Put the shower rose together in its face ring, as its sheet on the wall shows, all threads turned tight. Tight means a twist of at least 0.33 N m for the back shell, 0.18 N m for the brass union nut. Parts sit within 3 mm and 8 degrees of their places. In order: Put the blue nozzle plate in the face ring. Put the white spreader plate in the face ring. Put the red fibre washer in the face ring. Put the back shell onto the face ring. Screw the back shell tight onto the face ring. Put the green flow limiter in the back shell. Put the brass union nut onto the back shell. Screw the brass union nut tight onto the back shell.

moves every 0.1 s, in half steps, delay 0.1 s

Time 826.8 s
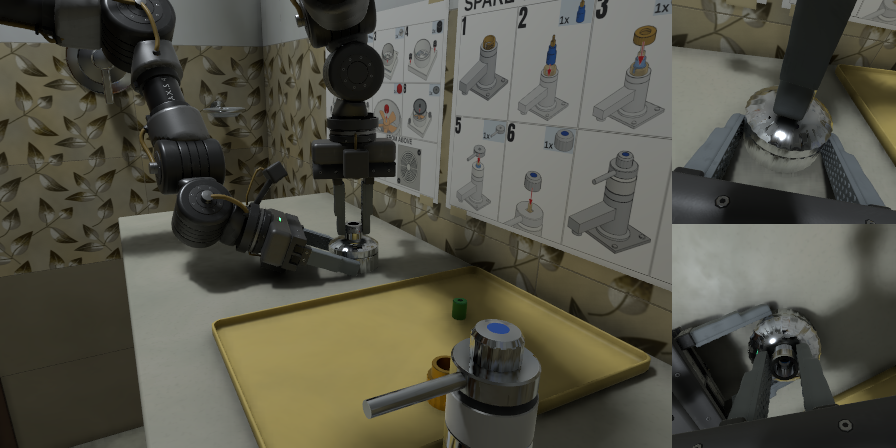C517 R506554412501600500600499498024e495461356 L505563412591537518519500402070e426483441

R499502498501608502500e500504500
R497502499501608502500e498498501 Le499506498
R497502499501608502500e500498500
R498502501499606503500
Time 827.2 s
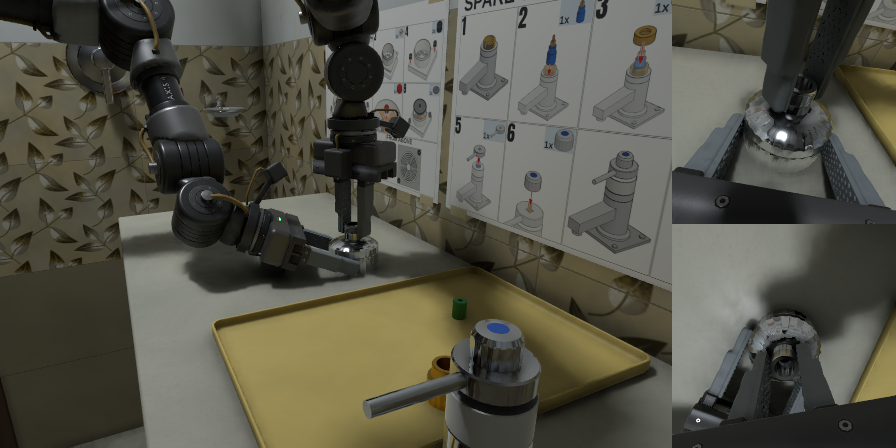C517 R506554412501600500564499423024e496463356 L505563412591537517519500402070e426482441

R498502501499608503500e500498504
R496502502501608502500
R496502502500608500500e500498500
R497502503501608502500e501496502
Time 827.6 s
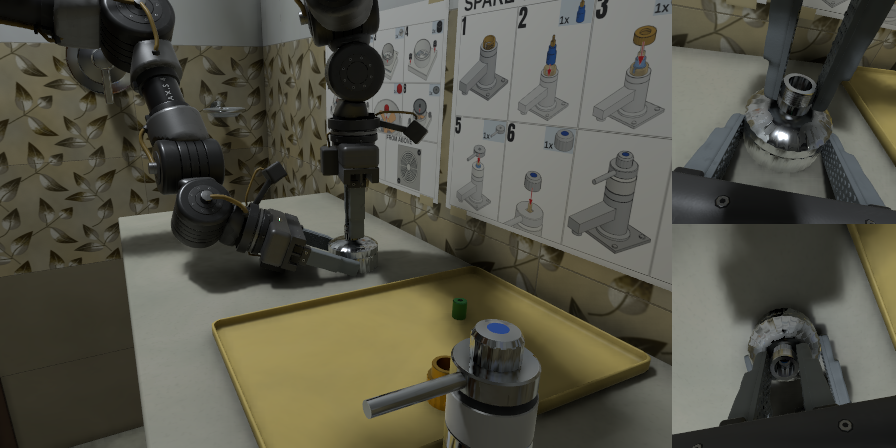C517 R506554412501600500494500400024e496464356 L505563412591537518519500402070e426483441

R497502503501608502500e496496502
R498502505501608502500e499502503
R498502505501608502500e499498503
R498502505501608502500
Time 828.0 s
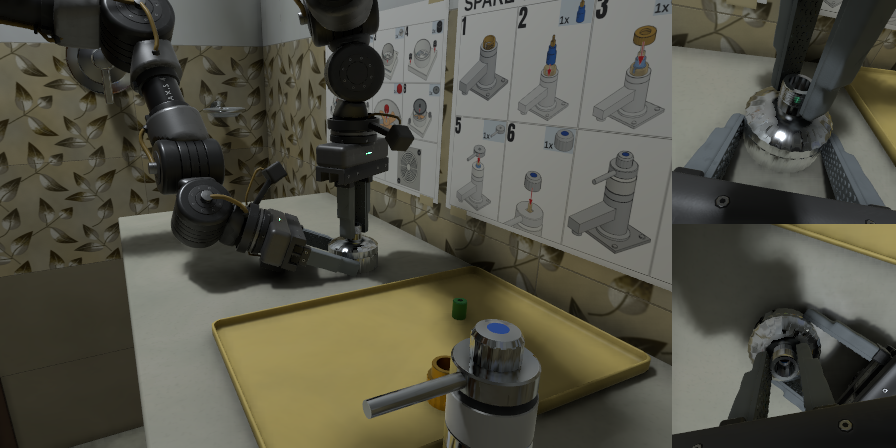C517 R506554411501600500433500425024e496463356 L505563412591537518519500402070e426483441

R499502507500606500500e496500506
R499502507500608500500e496498506
R499502507500604500500e496498506
R499502507503594501500e501498497
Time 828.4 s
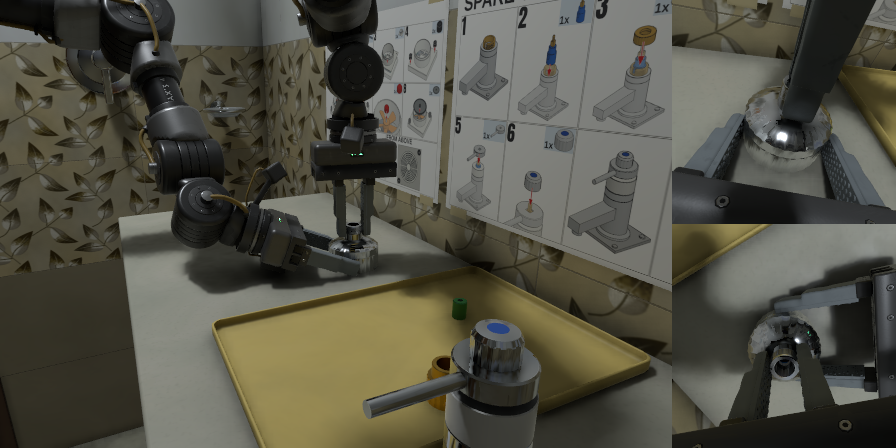C517 R506554411501600499400501500024e496464356 L505563412591537518519500402070e426483441

R501502508503582501500
R501502506502576499500e501500502
R501502502500576500500e499496503
R500502500501576502500
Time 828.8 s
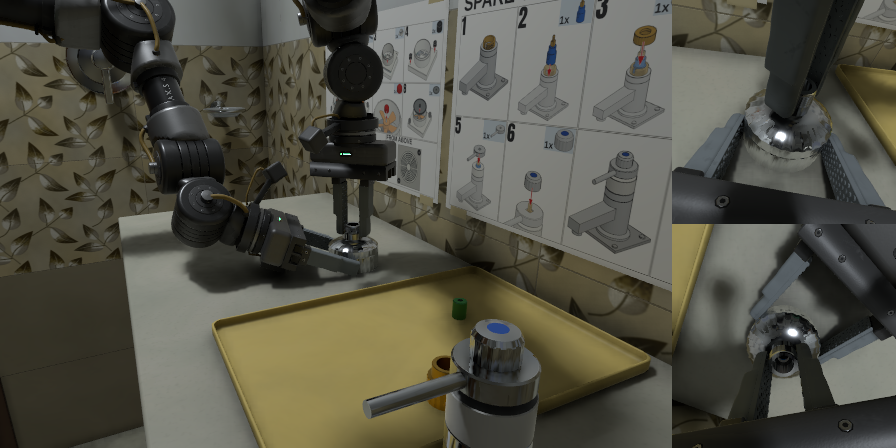C517 R506554412501600500414501552024e496463356 L505563412591537517519500402070e426482441

R498502501501570502500
R499502503501544502500
hold
hold
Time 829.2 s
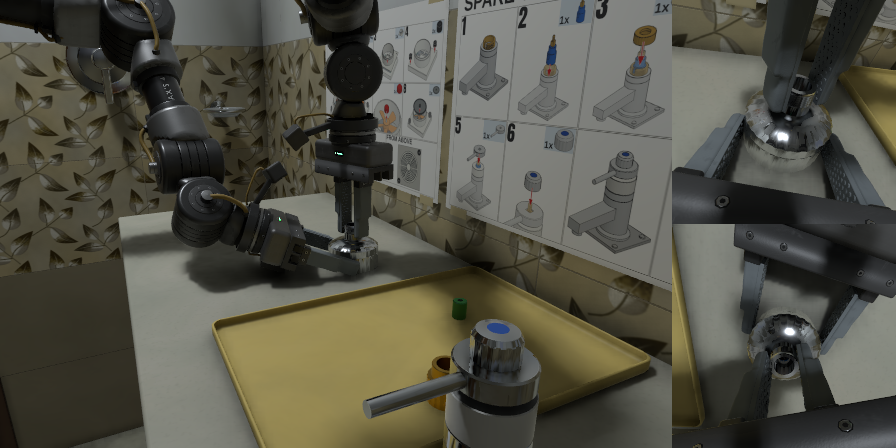C517 R506554412501600499436501576024e496465356 L505563412591537517519500402070e426482441

L503502501500500500500
hold
hold
hold
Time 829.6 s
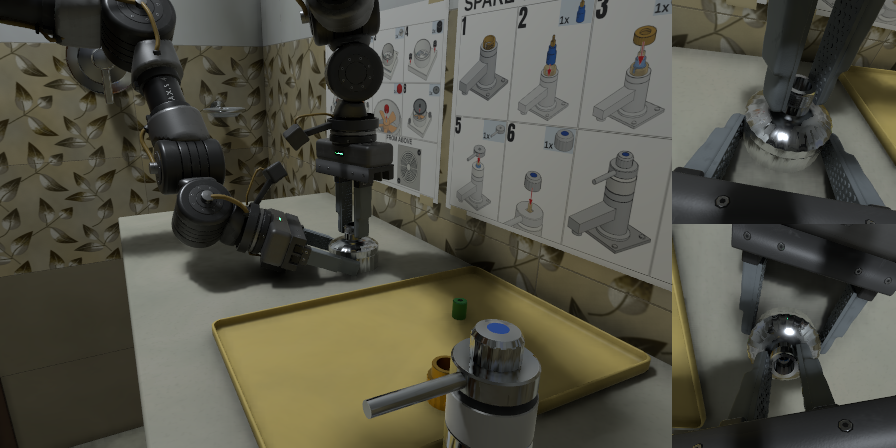C517 R506554412500600499436501577024e496465356 L505563412591537518519500402070e426482441

hold
L500500500
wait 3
R501502502500500500540 L500500500500500500510
R501502502500500500540 L500500500500500500506
R501502502500500500540
R500500500500500500540
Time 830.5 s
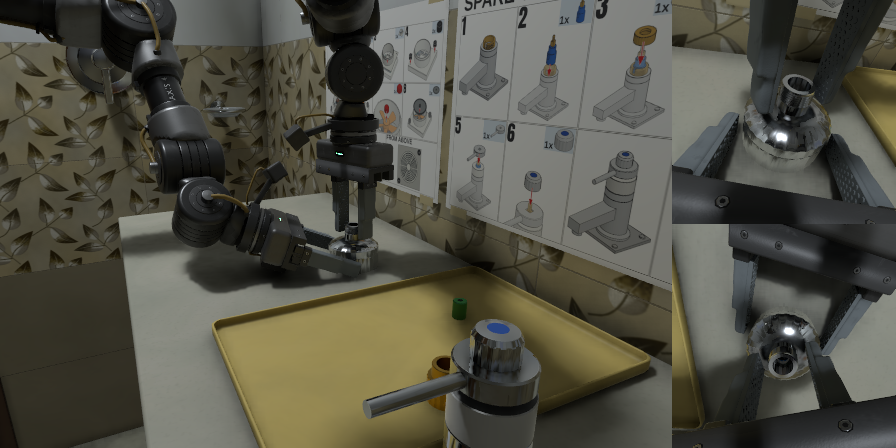C517 R506554412500600499436501577047e496465356 L505563412591537518519500402078e426482441

R500500500500500500531
hold
hold
hold
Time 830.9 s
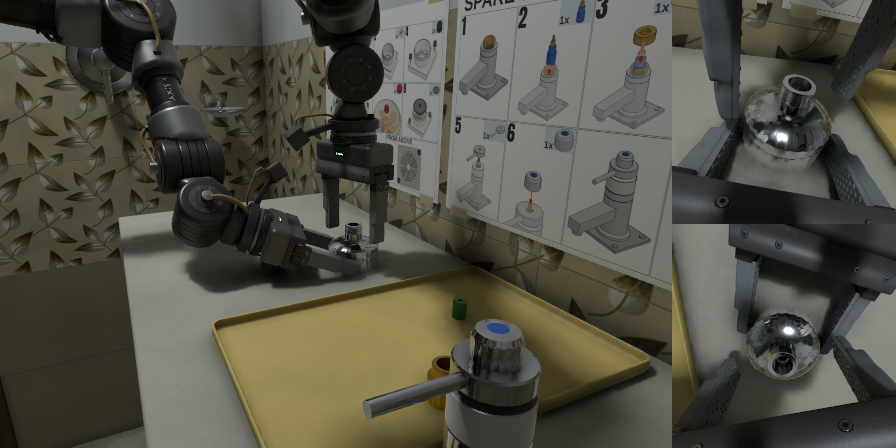C517 R506554412500600499436501577085e496465356 L505563412591537518519500402076e426482441

R499500498500496500500 L500502500
R499500498502484499500e503486497 L500506500
R500500500502468499500 L500510500499500503500e494516507
R500502500500442500500e497478503 L500512500
R500508500499420503500
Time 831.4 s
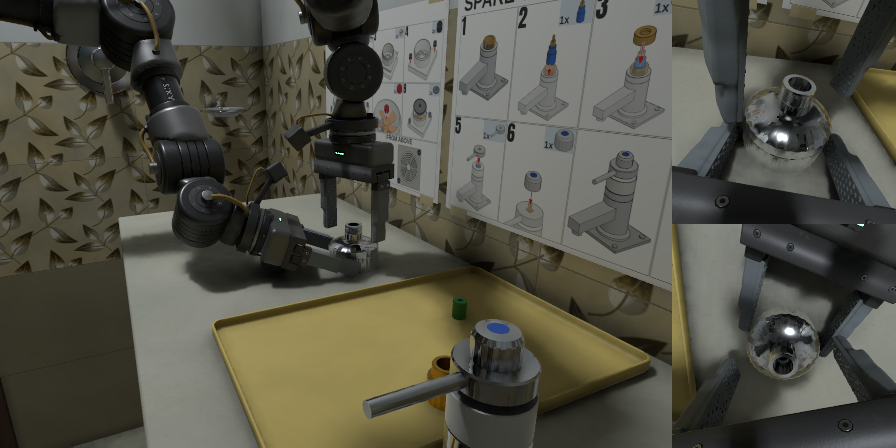C517 R505554412501600500425500566085e496463356 L505563412591537518519500402076e425483442

R503504503501404502500
R503508501500398500500
R503506501500394500500 L500512500499500503500
R501508502500402500500
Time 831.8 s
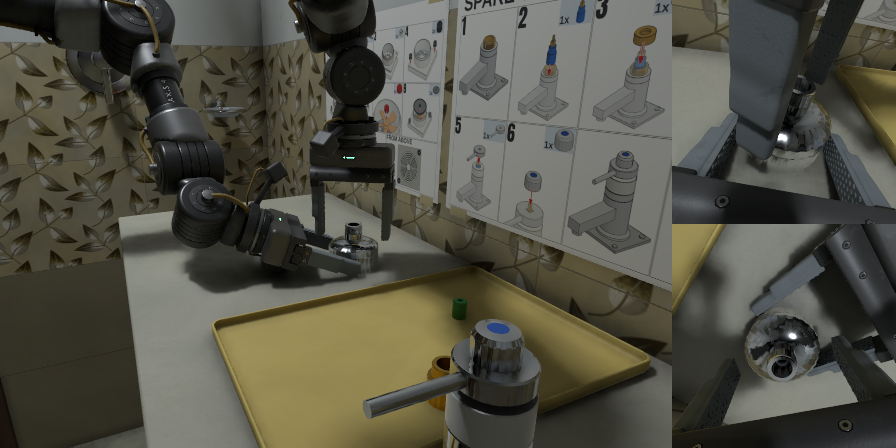C517 R505555412500600500400500504085e495459357 L505563412591537518519500402076e425483442

R501516502501428502500
R501522502500456500500
R503520501500480500500
R502514499
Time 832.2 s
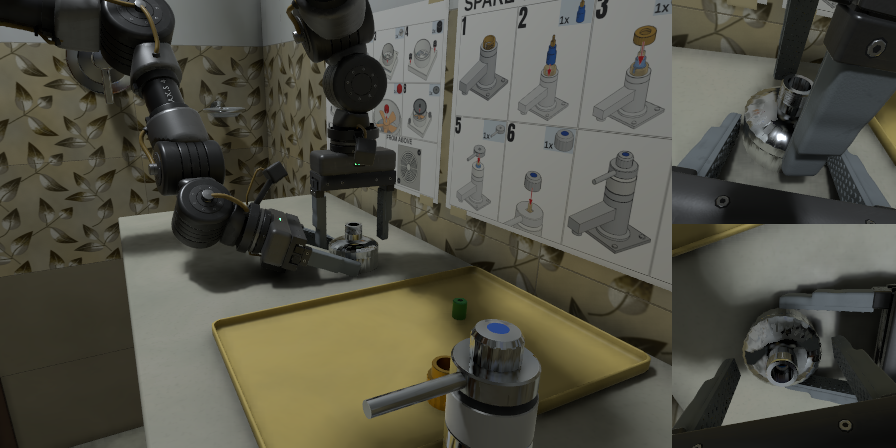C517 R505557412500600500408500461085e494459358 L505563412591537518519500402076e425483442

hold
hold
hold
R503502501500502500460 L500512500499500503485
R503502501500500500460
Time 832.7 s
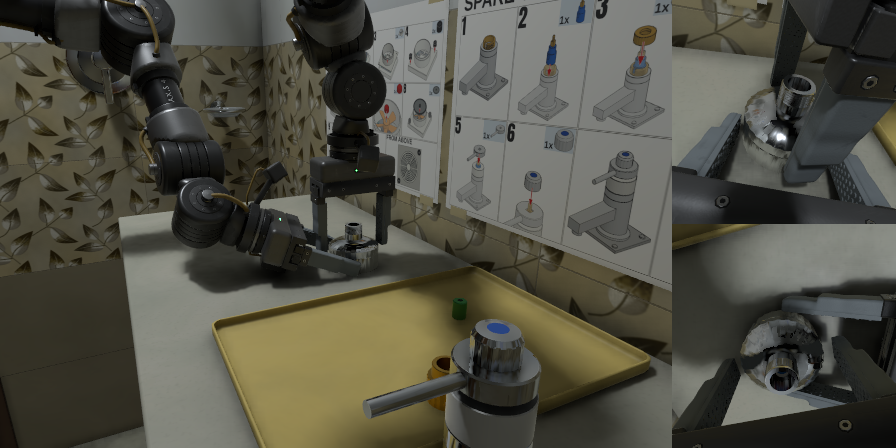C517 R505559412500600500409500459085e494460359 L505563412591537518519500402076e425484442

R501502502500500500460
R501502502500500500460
R501502502500500500490
R503502501500500500490
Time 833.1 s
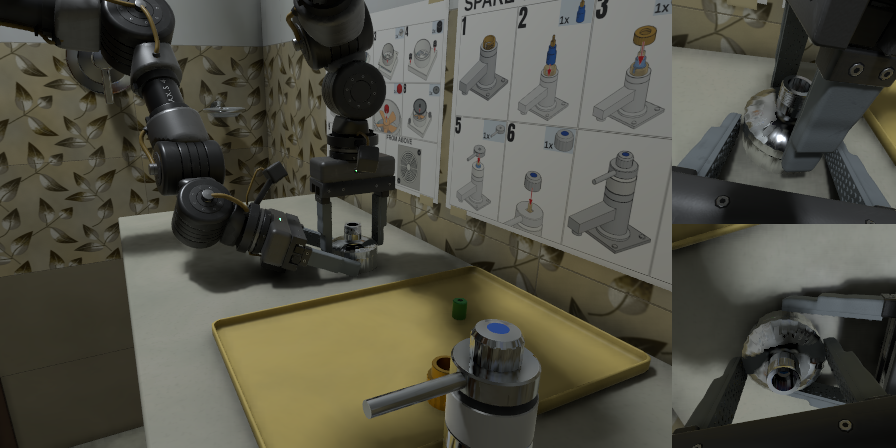C517 R505559412500600500409500459071e494460359 L505563412591537518519500402076e425483442

R503502501500500500490
hold
R503502501501502502500
R503504501500510500500
R503506501500516500500
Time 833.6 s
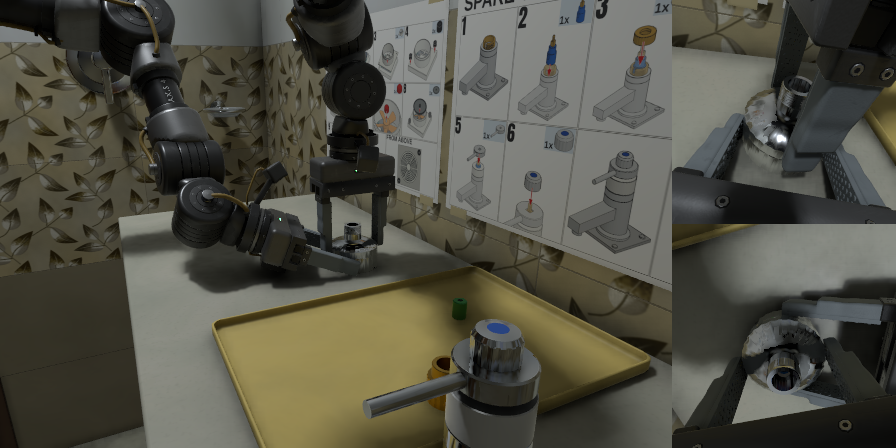C517 R505559412500600500409500459071e494460358 L505563412591537518519500402071e425484442

R503506501498520501500
R503506501498520501500
R503506501500522500500
R503506501501520502500
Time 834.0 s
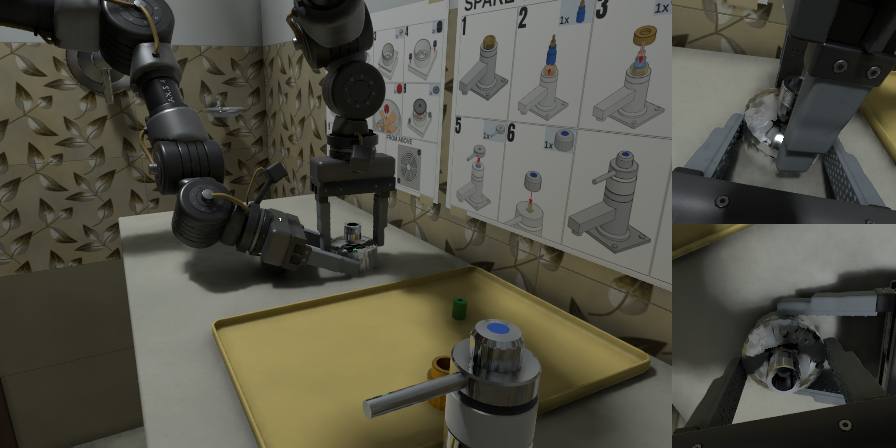C517 R505559412500600500405500470071e494461359 L505563412591537518519500402071e425484442

R503506501501516502500
R503506501500512500500
R503506501500510500500
R503506501500510500500
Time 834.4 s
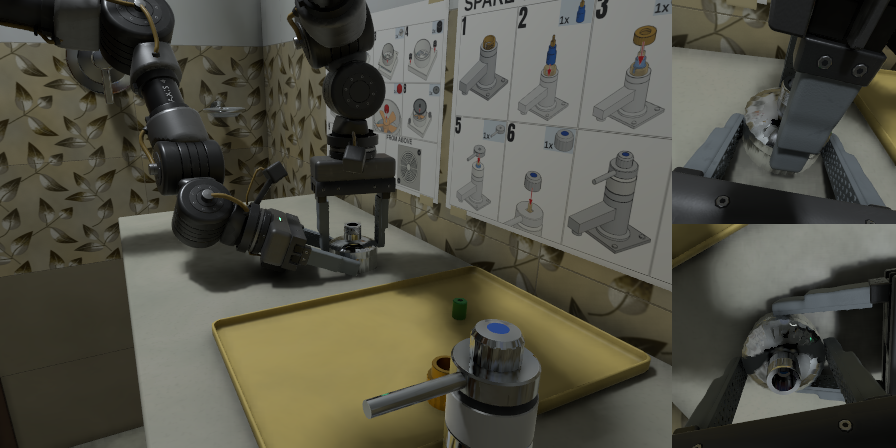C517 R505559412500600500402500478071e494462358 L505563412591537517519500402071e425483442

R503506501501512502500
R503506501501512502500
R503502501500498500500 L503502501500500500500
hold
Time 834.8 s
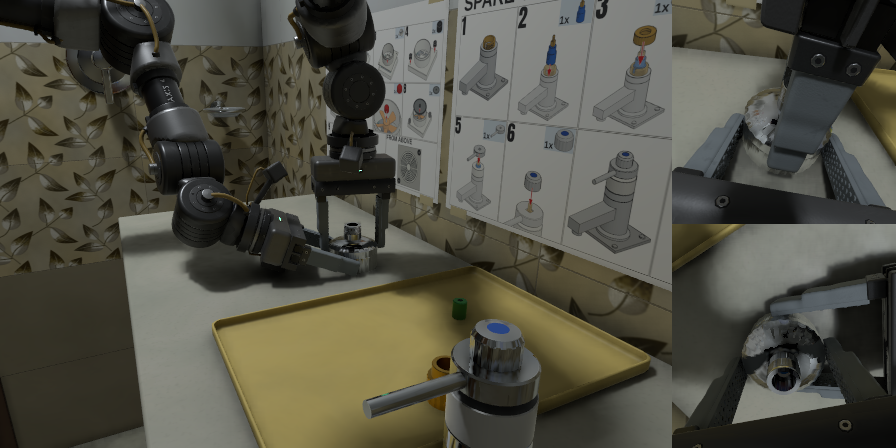C517 R505559412500600501401500483071e495462358 L505563412591537517518500402071e425483442

hold
hold
hold
R500502500500498500510 L500502500500502500510
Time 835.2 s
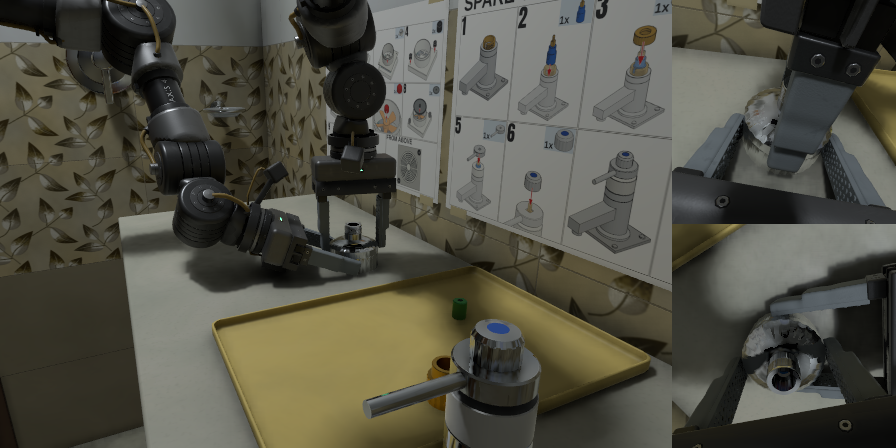C517 R506559412500600501402500482071e495462358 L505563412591537518519500402071e425483442

R500502500500498500509 L500502500500502500506
hold
hold
R500500500500496500500
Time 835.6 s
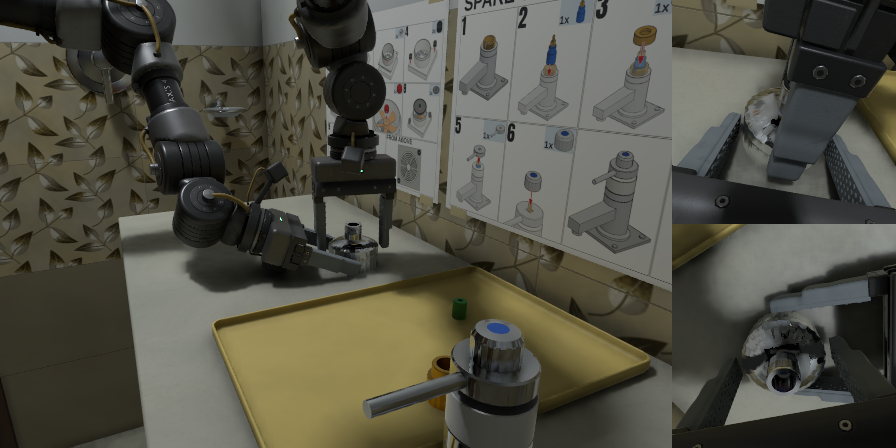C517 R506559412500600501402500481081e495462358 L505563412591537517519500402077e425483442

R500500500498486501500 L499502498
R499500498498474501500 Le494506507
R499500498500468500500 L497502499
R501500497500470500500 L497502499
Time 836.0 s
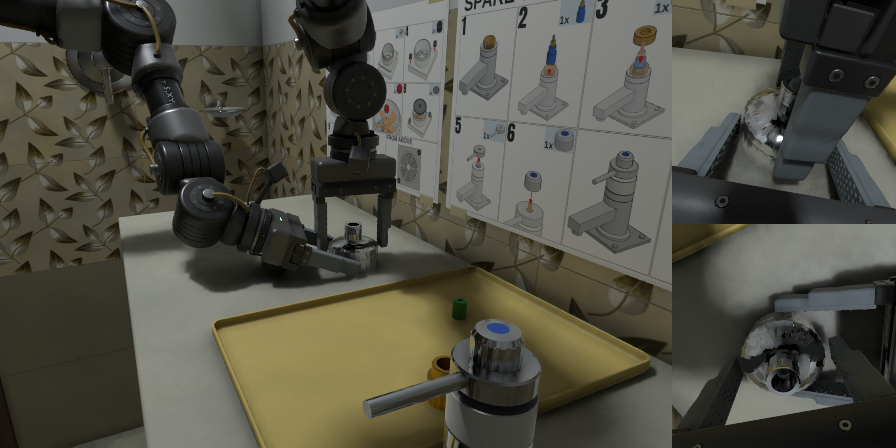C517 R505559412500600500405500469080e494461358 L505563412592537517518500402077e425483442

R501498497500480500500
hold
hold
hold
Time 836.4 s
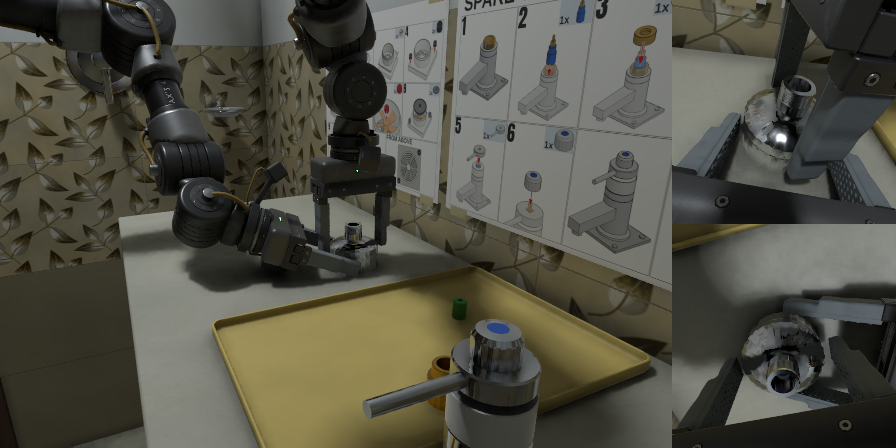C517 R505559412500600500409500458080e494460358 L505563412592537517518500402077e425484443

hold
hold
R497500499
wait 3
R500498500500500500460 L499502498500500500485
R500498500500500500460
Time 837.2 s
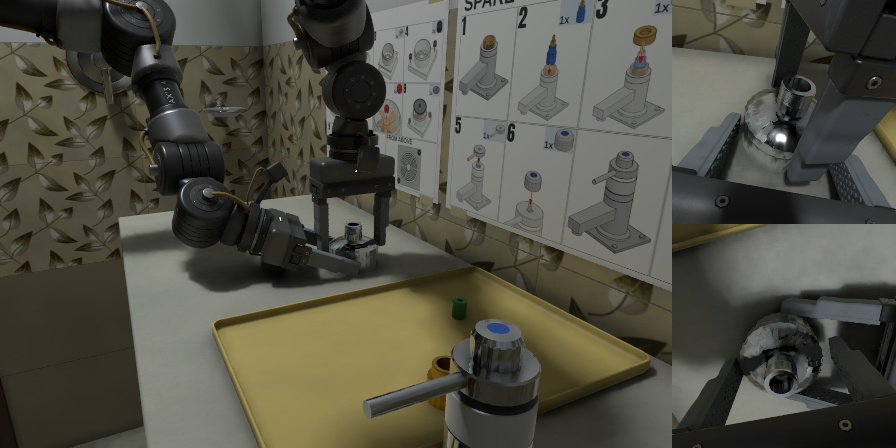C517 R505559412500600500409500458080e494460358 L505563412592537517518500402077e425484443

R498500501500500500460
R500500500500500500490
R500500500500502500490
R500502500500508500490
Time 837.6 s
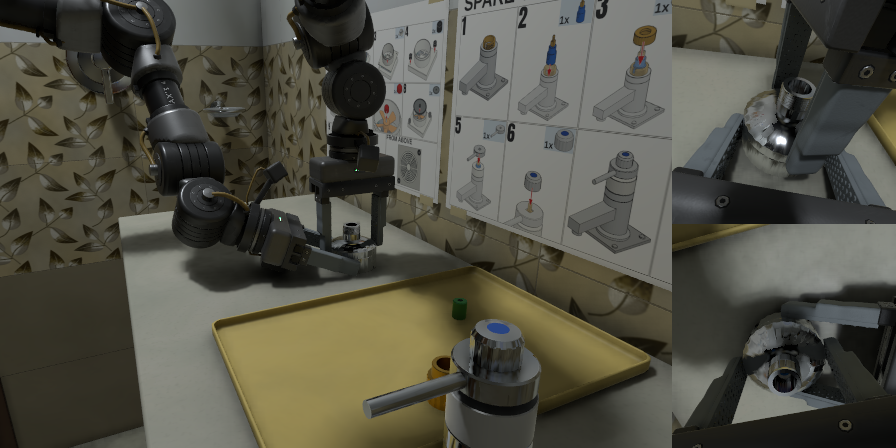C517 R505559412500600500409500458071e494460358 L505563412591537517518500402071e425484443

R500504500500516500500
R500506500500522500500
R500504500500522500500
R502504499500518500500
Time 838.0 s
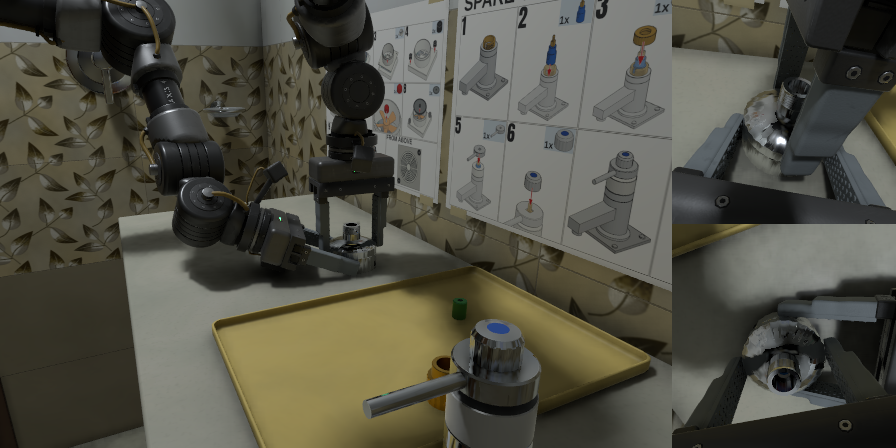C517 R505559412500600500405500468071e494461358 L505563412592537516517500401071e425484443

R502504499500512500500
R502504499500510500500
R500504500500508500500
R500504500500510500500
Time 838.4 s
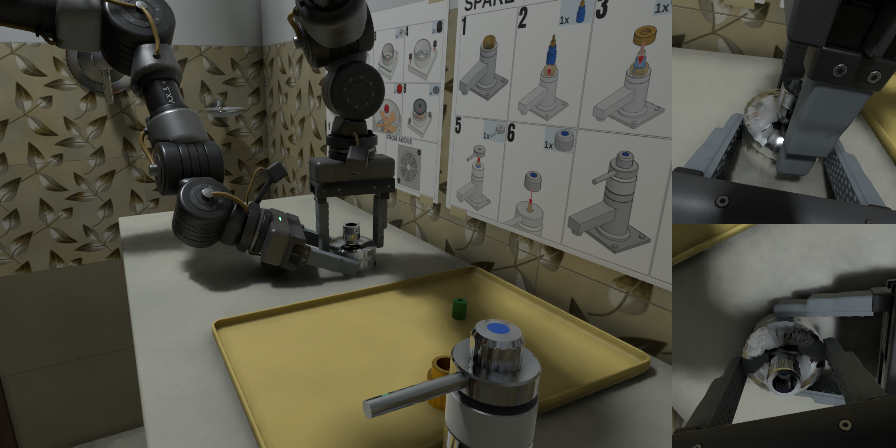C517 R505559412500600500404500473071e495462358 L505563412592537516517500401071e425484443

R500504500500512500500
R500500500500498500500 L500500500500500500500
R502500499500496500500
hold
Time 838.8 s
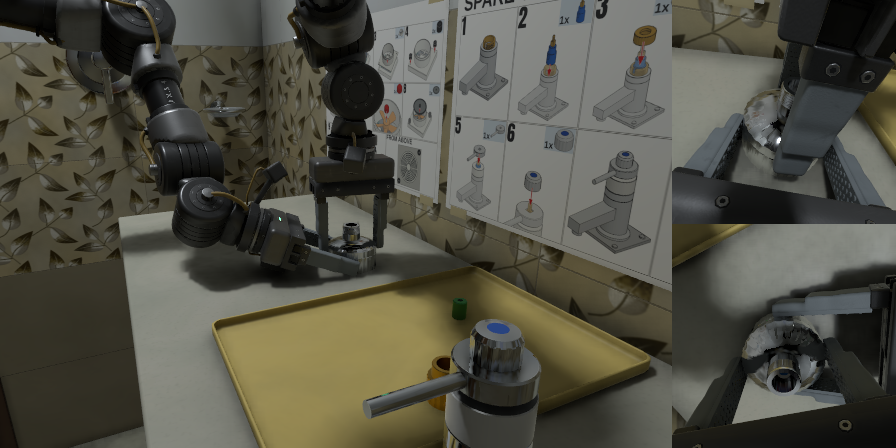C517 R505559412500600500403500475071e495462357 L505563412592537517518500402071e425484443

hold
hold
R500500500500498500513
hold
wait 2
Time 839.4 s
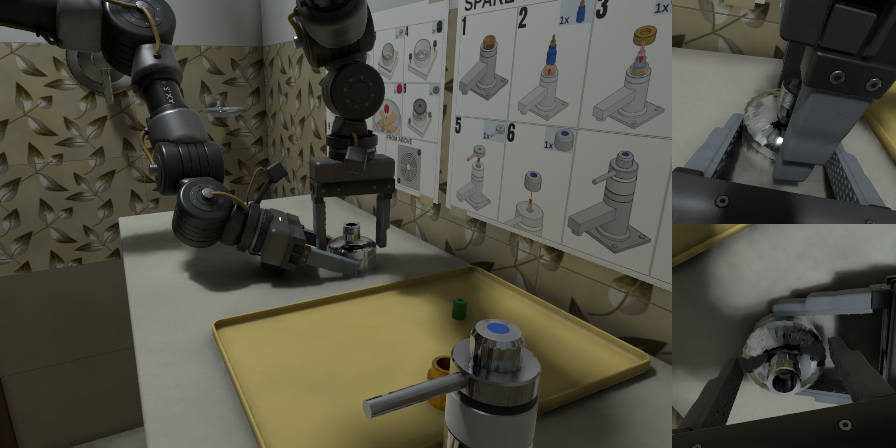C517 R505559412500600500403500475083e495462357 L505563412592537516517500402071e425484443

R500498500
R500488500
R500474500
R500454500
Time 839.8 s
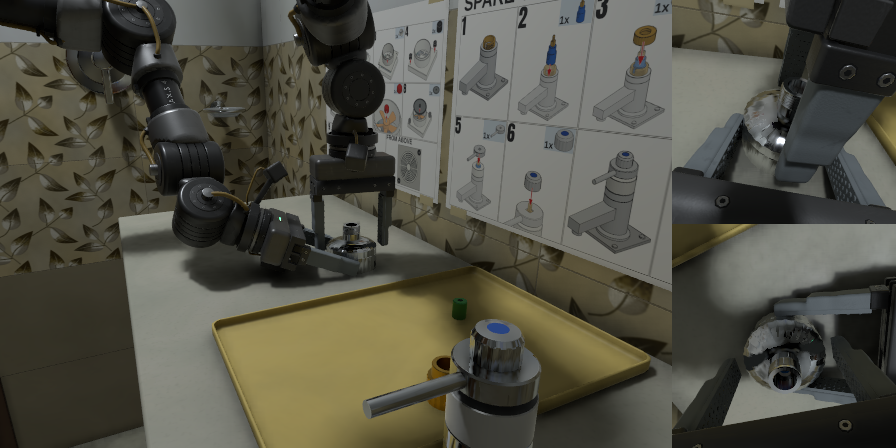C517 R505558412500600500403500474084e495461357 L505563412592537516517500401071e425483443

R504438494500498500500
R524436465500484500500
R547448433500464500500
R566472407500438500500e541454421
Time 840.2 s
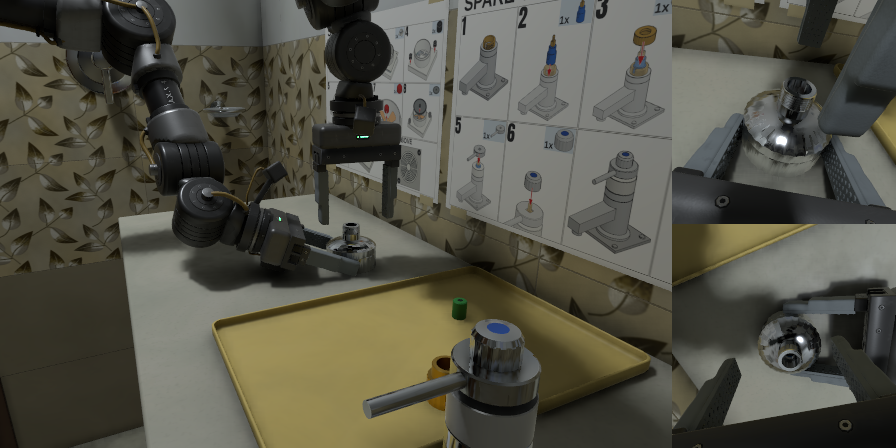C517 R509545406500600500407500463084e499451349 L505563412592537516517500401071e425483443

R574494395498420501500e541470414
R577506392498410501500e543496409
R574510395500408500500e542516407
R570514401500416500500e534514413
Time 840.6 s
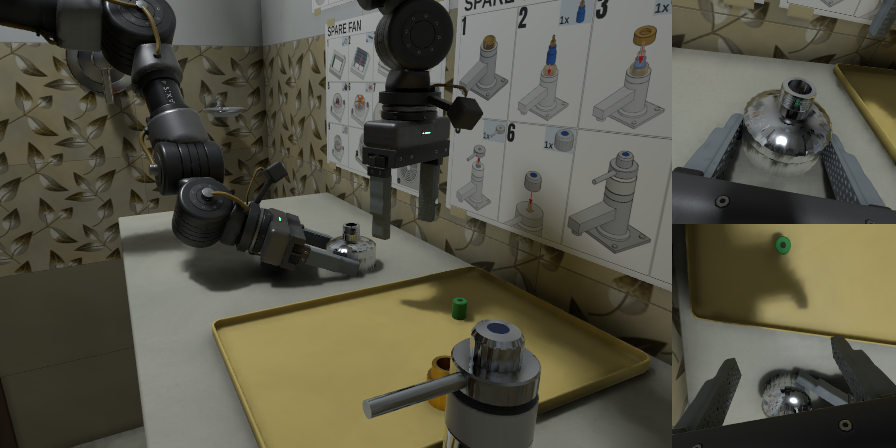C517 R525545384500600500444500417084e508448331 L505563412592537516517500401071e425483443

R562518412500432500500e524516430
R543520439500458500500e516522456
R526522465499482498500e510526474
R511514486e504512489
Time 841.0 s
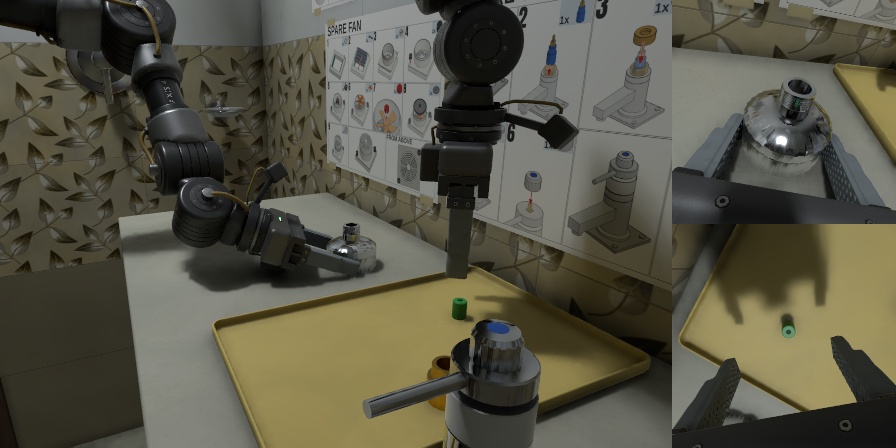C517 R534549371500600500474500404084e511451321 L505563412592537516517500401071e425483443

R503508497500500500500e501504497
Re499498503
hold
R500498500
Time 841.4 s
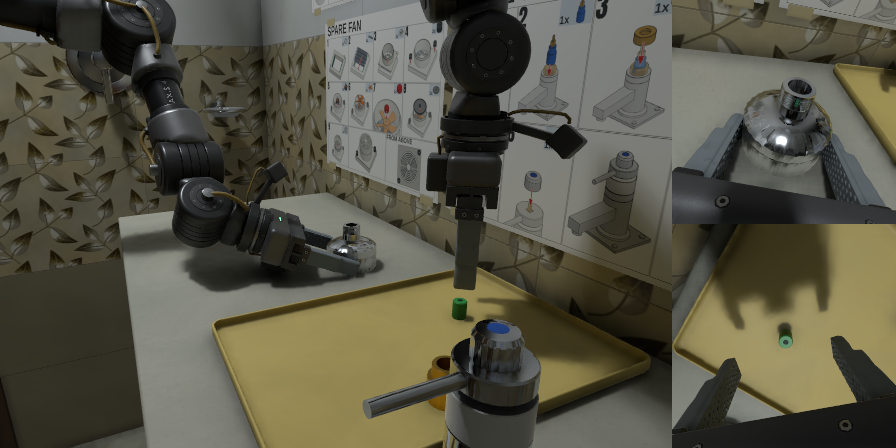C517 R535550370500600500474500403084e512453320 L505563412592537516517500401071e425483443

R498504501500500500460
R497516499500500500460
R496534500500500500460
R497548499499500498467
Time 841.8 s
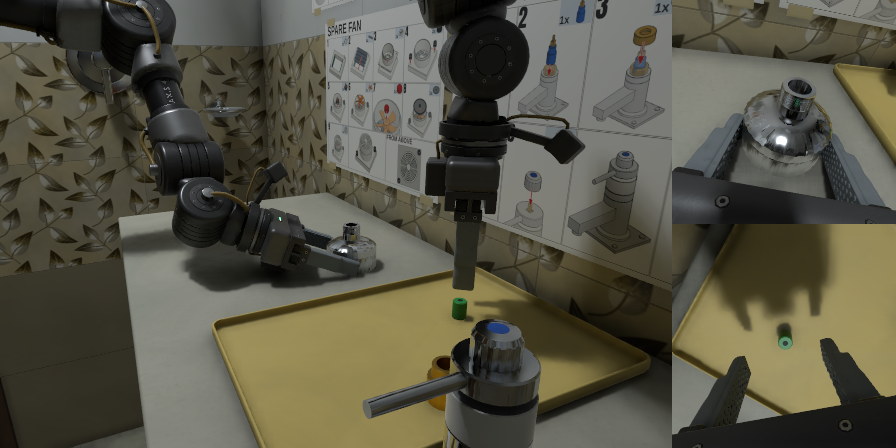C517 R534552370500600500474500403058e512453320 L505563412592537516517500401071e425483443

R497548499
R498534501
R500518500
R500506500500500500500
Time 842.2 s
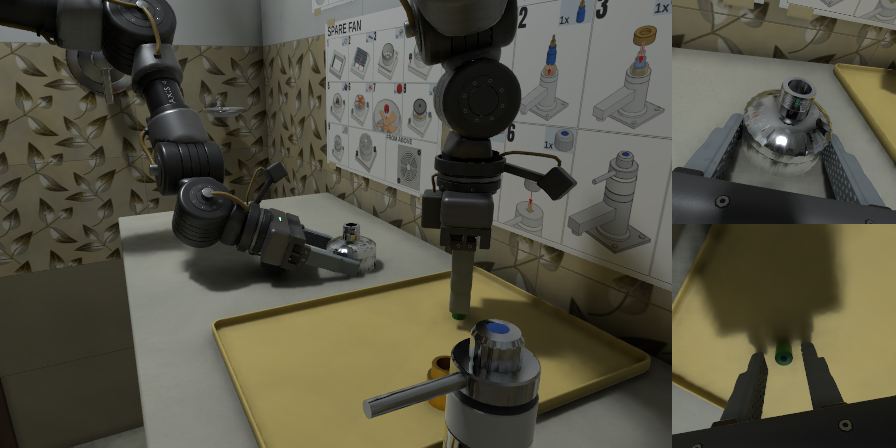C517 R534561370500600500474500403032e512460322 L505563412592537516517500401071e425483443

hold
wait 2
R500500500500500500477
hold
hold
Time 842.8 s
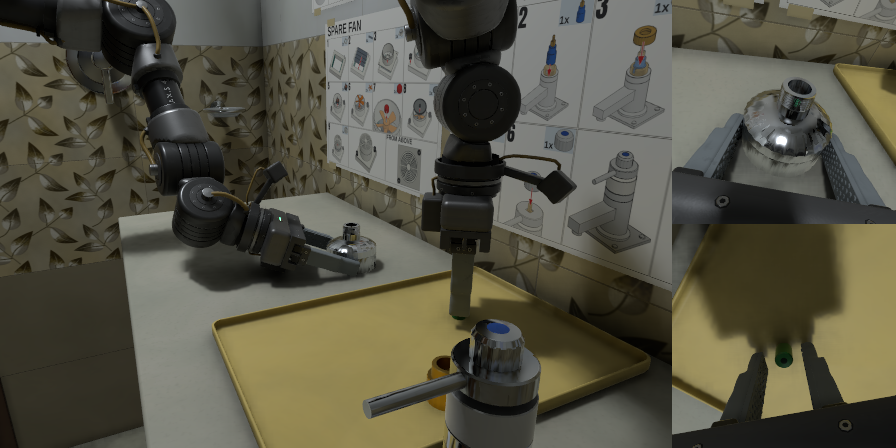C517 R534561370500600500474500403025e512460322 L505563412592537516517500401071e425483443

hold
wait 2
R500494500500500500494
R500486500
R498466505500494500500
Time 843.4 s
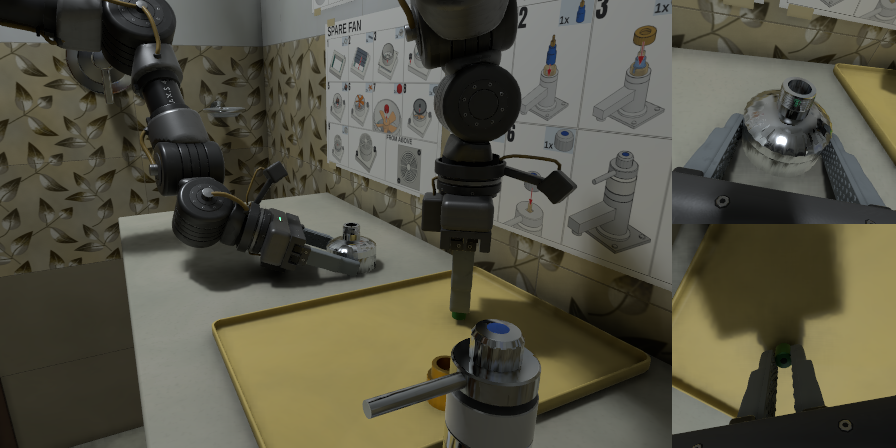C517 R534561370500600500474500403014e512460322 L505563412592537516517500401071e425483443

R494440511500486500500
R482420528500468500500
R463414551500448500500
R444430577498430501500
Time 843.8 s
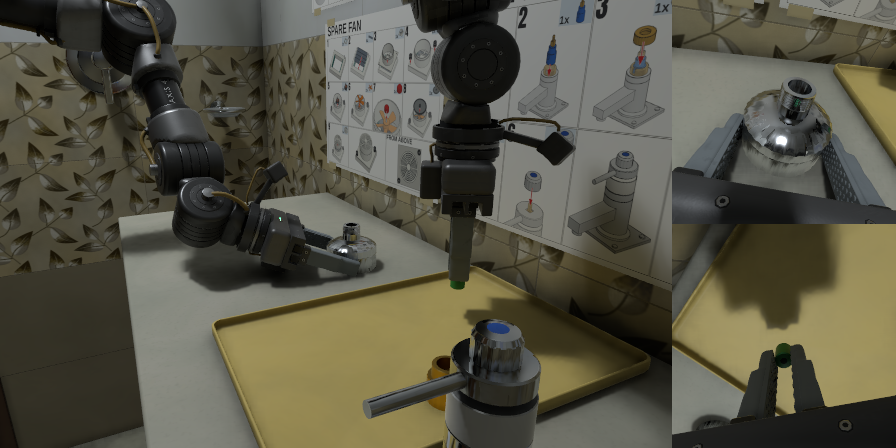C517 R533550372500600500485500401014e511452321 L505563412592537516517500401071e425483443

R429456601498416501500
R419484614501412502500e455474601
R418500617501418502500
R427508607500432500500
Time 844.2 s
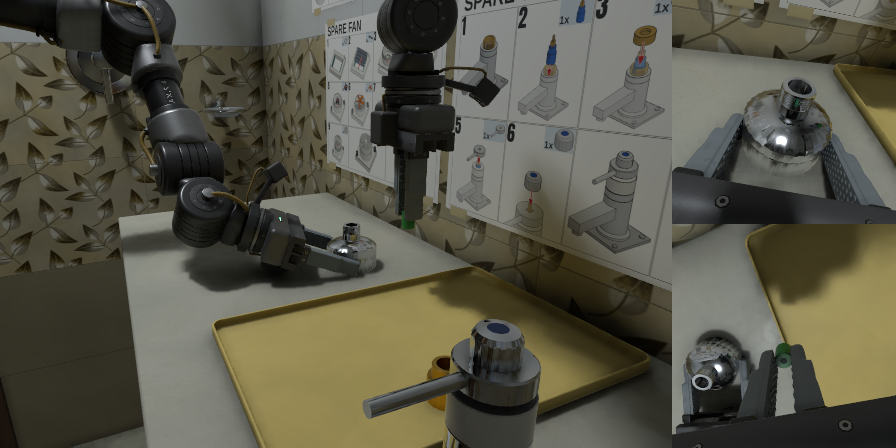C517 R517540394500600500545500411014e502443343 L505563412592537516517500401071e425483443

R438516588502450499500
R456518563502472499500
R474518535501488502500
R488512516
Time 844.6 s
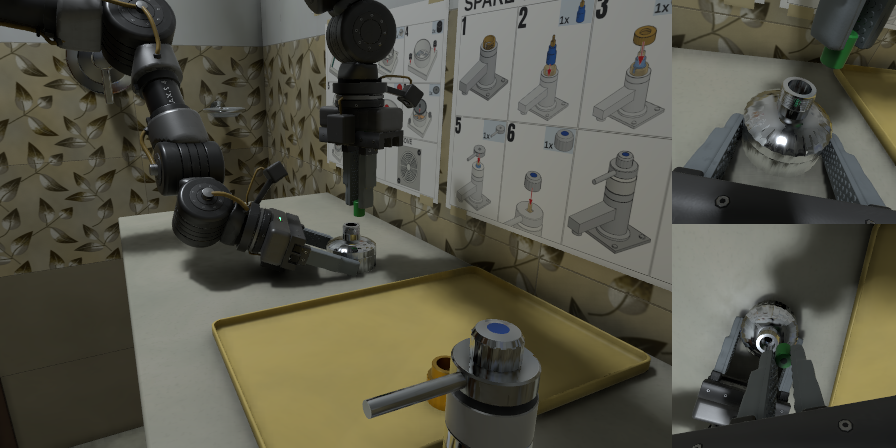C517 R506543410500600500570500429014e494446356 L505563412592537516517500401071e425483443

R497506503
R500502500502500499500
hold
hold
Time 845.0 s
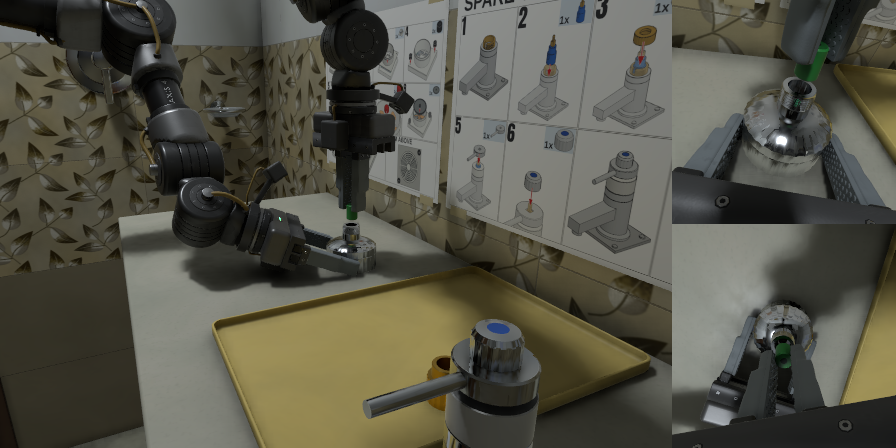C517 R505545412500600500571500430014e494447356 L505563412592537516517500401071e425483443

hold
R501502502
R503506503
R503510503499500498500e502520504
R503510501
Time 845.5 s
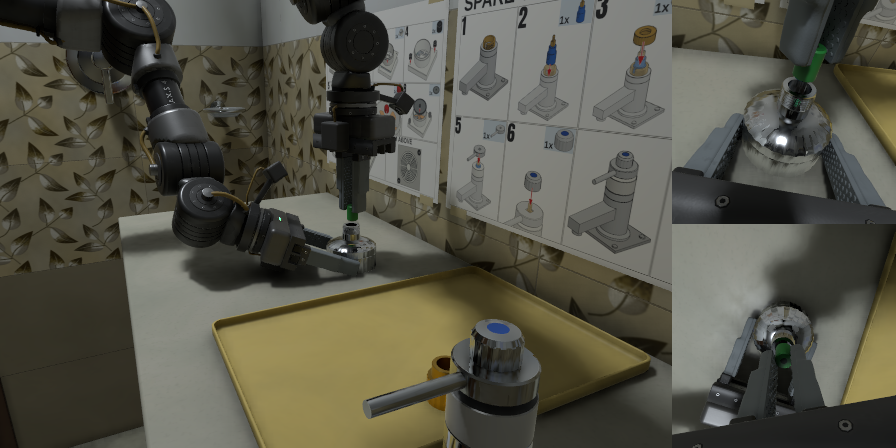C517 R506545412500600500571500429014e494449357 L505563412592537516517500401071e425483443

R502512499
R502510499
R500512500
R500500500
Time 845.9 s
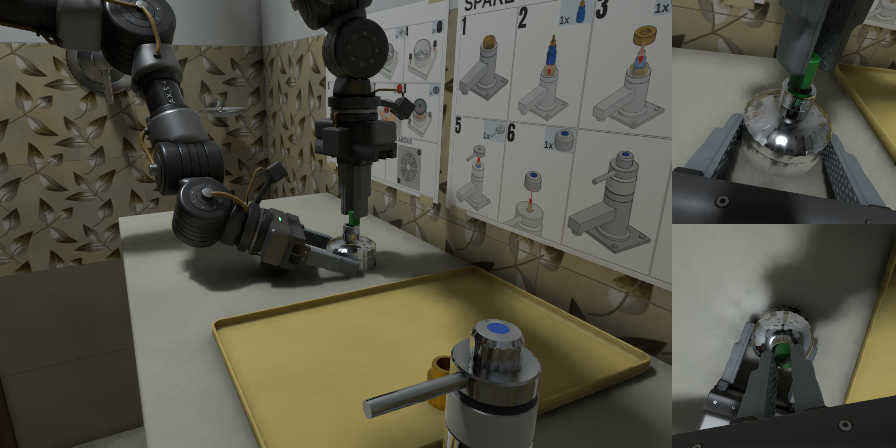C517 R506547412501600500571500429014e494450357 L505563412592537516517500401071e425483443

hold
hold
hold
hold
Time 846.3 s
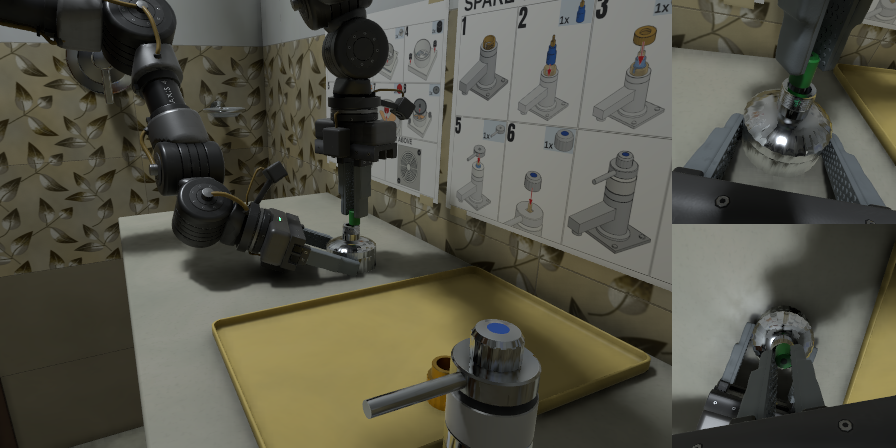C517 R506547412500600500571500429014e494450357 L505563412592537516517500401071e425483443

hold
R498498501
R497496499
R496496500
R495498498
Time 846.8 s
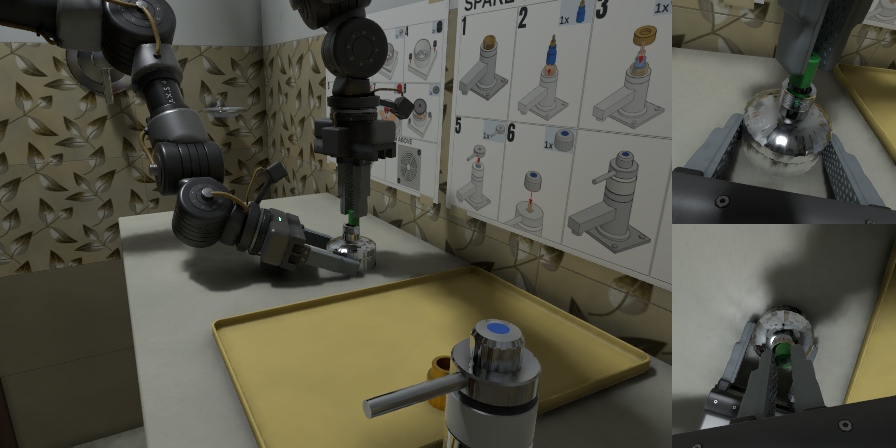C517 R506546412501600500571500430014e494450356 L505563412592537516517500401071e425483443

R495500498
hold
R498504501
R498506501
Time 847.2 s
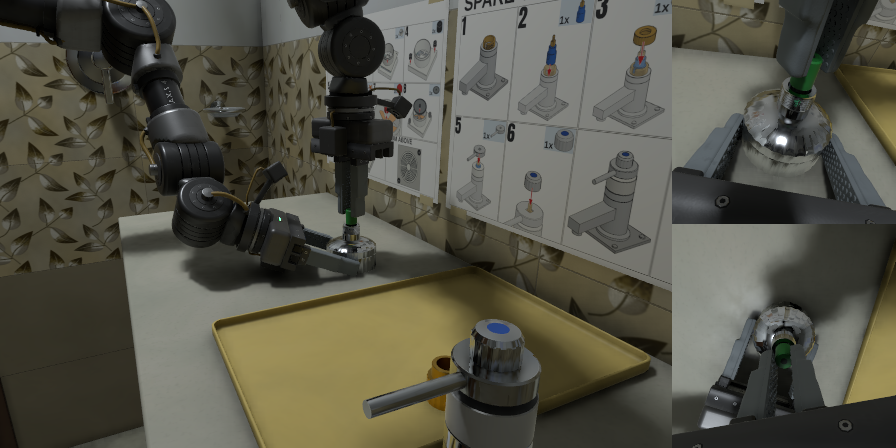C517 R505546412501600500571500430014e494450356 L505563412592537516517500401071e425483443

R500510500
R500510500
R500510500
R500508500
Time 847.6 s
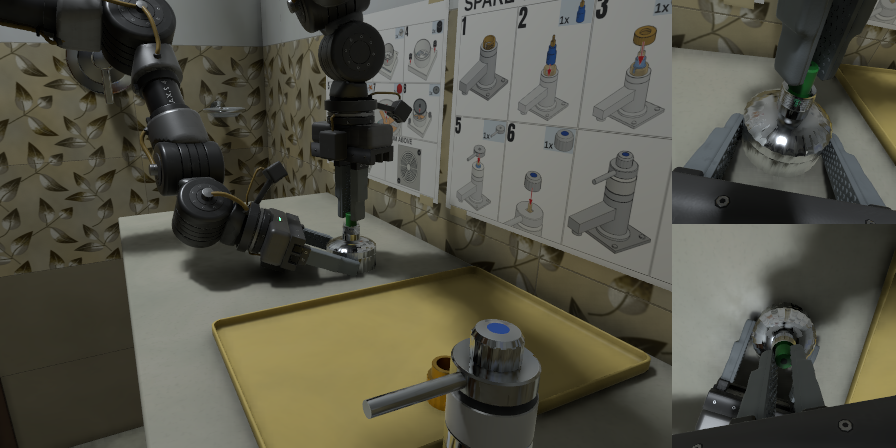C517 R505548412500600500571500430014e494451357 L505563412592537516517500401071e425483443

R500508500
R500506500
R500504500
R500502500
